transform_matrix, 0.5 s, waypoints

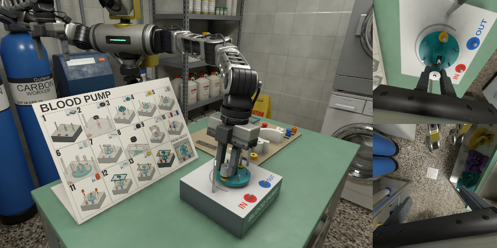R 295 -172 314, 0 0 -100, 0 100 0, 110. L 539 535 116, 13 -6 -99, 45 89 0, 23. Base. Camera 1026 580 440, -88 -26 -40, -29 96 1
right matrix: -1.000 0.001 0.003 0.295 0.001 1.000 0.000 -0.172 -0.003 0.000 -1.000 0.314; gripper: 0.110
left matrix: -0.883 0.453 0.126 0.539 0.448 0.892 -0.063 0.535 -0.141 0.001 -0.990 0.116; gripper: 0.023
base: 0.000 0.000 0.000

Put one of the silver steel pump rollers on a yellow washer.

right matrix: -1.000 0.001 0.003 0.296 0.001 1.000 0.000 -0.172 -0.003 0.000 -1.000 0.315
left matrix: -0.886 0.446 0.125 0.539 0.442 0.895 -0.063 0.535 -0.140 -0.001 -0.990 0.108; gripper: 0.000
